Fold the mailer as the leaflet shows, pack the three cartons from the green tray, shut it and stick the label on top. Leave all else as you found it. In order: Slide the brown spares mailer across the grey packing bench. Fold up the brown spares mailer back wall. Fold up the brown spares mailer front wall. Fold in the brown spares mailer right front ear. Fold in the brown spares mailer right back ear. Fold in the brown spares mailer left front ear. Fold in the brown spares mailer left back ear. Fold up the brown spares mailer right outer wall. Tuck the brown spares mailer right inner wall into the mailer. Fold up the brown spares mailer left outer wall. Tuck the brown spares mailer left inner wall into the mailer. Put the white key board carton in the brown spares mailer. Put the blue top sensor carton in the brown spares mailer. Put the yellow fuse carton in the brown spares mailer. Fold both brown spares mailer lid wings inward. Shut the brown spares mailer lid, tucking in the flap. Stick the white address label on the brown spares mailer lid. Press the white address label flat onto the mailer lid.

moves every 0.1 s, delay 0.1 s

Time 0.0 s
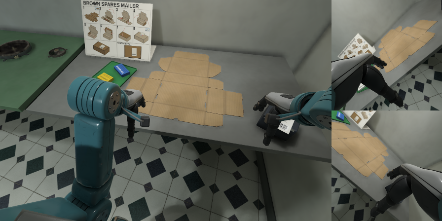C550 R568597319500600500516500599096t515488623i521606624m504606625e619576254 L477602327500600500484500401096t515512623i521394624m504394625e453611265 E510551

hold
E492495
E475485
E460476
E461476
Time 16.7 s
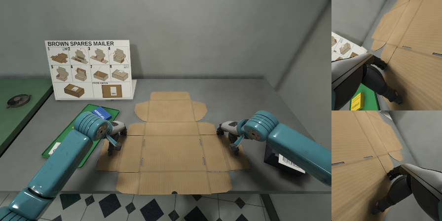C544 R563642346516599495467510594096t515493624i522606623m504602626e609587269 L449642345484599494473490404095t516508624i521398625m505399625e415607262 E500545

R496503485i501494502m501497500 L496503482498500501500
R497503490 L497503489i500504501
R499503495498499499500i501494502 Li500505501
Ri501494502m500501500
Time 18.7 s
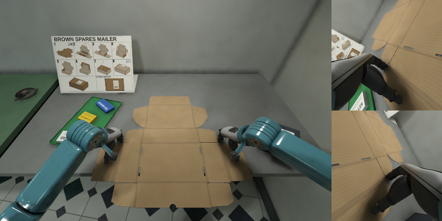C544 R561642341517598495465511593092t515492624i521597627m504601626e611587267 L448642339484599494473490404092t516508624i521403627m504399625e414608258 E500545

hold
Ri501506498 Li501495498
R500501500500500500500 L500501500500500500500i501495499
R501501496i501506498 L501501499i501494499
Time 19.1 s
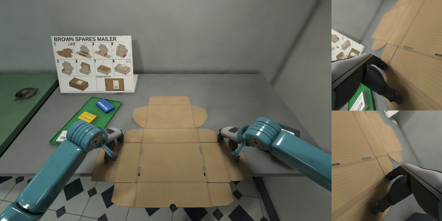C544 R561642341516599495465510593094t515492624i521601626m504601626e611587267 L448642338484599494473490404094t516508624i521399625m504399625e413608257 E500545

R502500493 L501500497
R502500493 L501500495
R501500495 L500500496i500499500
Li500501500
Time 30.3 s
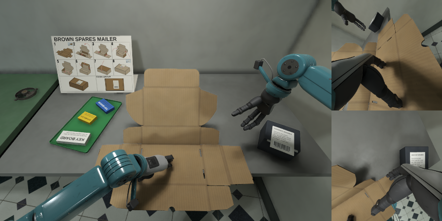C544 R566608349426564480562577517095t515492624i521602626m504602626e611563286 L490643317489597521413501451096t513513622i520393624m504393624e415609258 E500545

L496499500
L496487500497500503500t502502499i501496498m500498500
L495482503495504501500t501503499i501495498m500498499
L493484503492508500500t501503499i501495498
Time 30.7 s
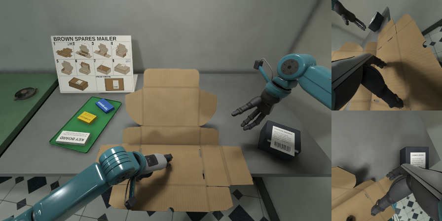C544 R566608349426564480562577517095t515492624i521602626m504602626e611563285 L489639316488598517412497453096t515515621i521393624m504391624e414607260 E500545

R500500500 L490489504490511499500i501496498m500498499
L489493505489513498500
L489494505489514497500
L490494504489513497500
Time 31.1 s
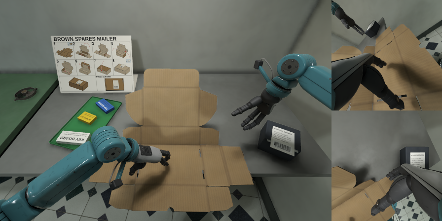C544 R566608349426564480562577517095t515492624i521602626m504602626e611563285 L484635318492600505405494470096t515517621i521393624m504389623e410601268 E500545

L494496502493509497500
L498498501
hold
hold
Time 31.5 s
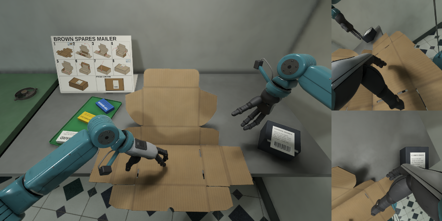C544 R566608349426564480562577517095t515492624i521602626m504602626e611563286 L483634318495600499402495479096t516517621i521393624m504389623e409599270 E500545

hold
B496500500
B484498500
B469496500
B456495499
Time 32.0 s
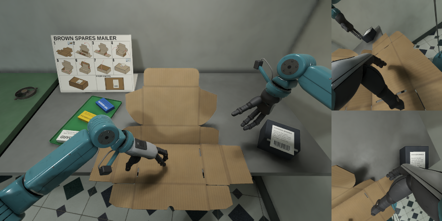C544 R566609349426564479562577517095t515492624i521602626m504602626e611563282 L483634318495600499402495478096t516517621i521393624m504389623e410599267 E500545

B449495499
B450495500
B458496500
B472497500
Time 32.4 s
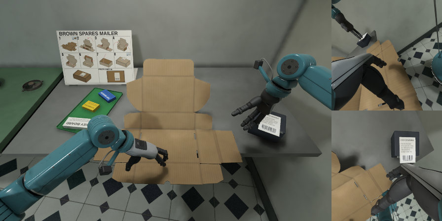C544 R566608349426564480562577517095t515492624i521602626m504602626e611563286 L483634318495600499402495478096t516517621i521393624m504389623e409599270 E500545

B489499500
hold
hold
R489505500505487495500t500505500i500497500m500495500 L498503521500501499500 B499500500
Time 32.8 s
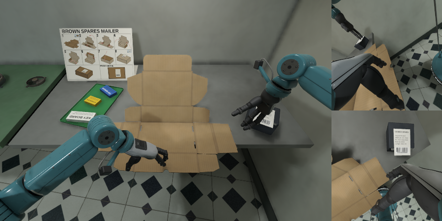C544 R566608349426564480562577517095t515492624i521602626m504602626e611563285 L483634318495600499402495478096t516517621i521393624m504389623e409599270 E500545

R479508497511473490500t500511500i500491500m500489500 L497505541500502499500
R473511498513466488500t500511500i500490500m500489500 L496507552500503498500
R473512499513466487500i500492499m500495500 L495508553500503498500
R473512498513467487500t500498499i500497500m500497500 L495508553501503498500
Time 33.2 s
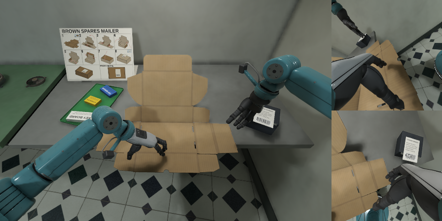C544 R558612348446577466559564550074t515503625i521592626m504591625e606564289 L482637335497600499402497482096t516517621i521393624m504389623e416595280 E500545

R473511496513467488500t500499500i500501500m500499500 L495507551501503499500
R475511496512469489500t500506500i500498500m500496499 L495508547501503499500
R476511496511471490500t500501500i500499500m500499500e493500505 L496509543501502499500
R476511492513472490500t500504500i500497500m500498500 L497511529501501499500
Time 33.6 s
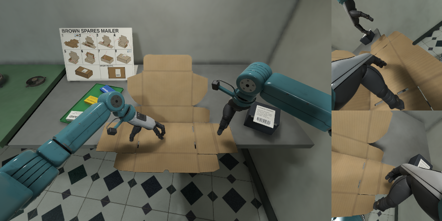C544 R549618346477590463537543583069t515505625i521589626m504589625e602565291 L480640355500600499401500486096t516517621i521393624m504389623e429585292 E500545

R475512485517472491500t500499500i500501500m500501501 L498515513
R474515475521472493500m500501500 L498517502
R474516467525473497500i500501500 L499515500i500493497
R475518462526473501500 L499515499i500493496
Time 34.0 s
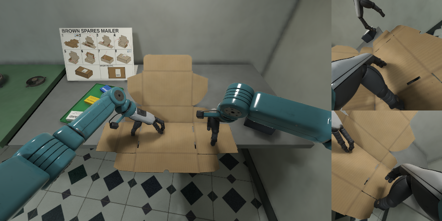C544 R539623340500599485503515599069t515505625i521589626m504589626e605569288 L480644361502600501401502487096t516517621i521393624m505389622e435582296 E500545

R475518460526473503500 Lt499500500i500493496
R478517467525478504500 L498515498t499499500i500498497
R484516478522486505500 Lt498498500i500499499m498498502
R489515488520492505500e503520479
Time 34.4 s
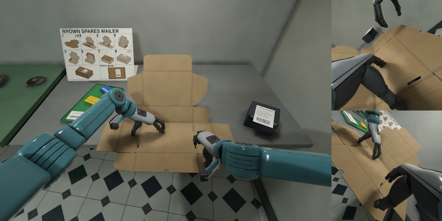C544 R529630326495598521469478593070t515505625i521589626m504590625e611579276 L480644362502600501401503487096t516519620i521389622m506390621e435582296 E500545

R491515493519496504500e499520482 Lm497498502
R492516495519497504500e496522482 Lm497497502
R492516495519497504500e495523481 Lt497497501i500501500
R493516494519497504500e493522481 Lm496497501
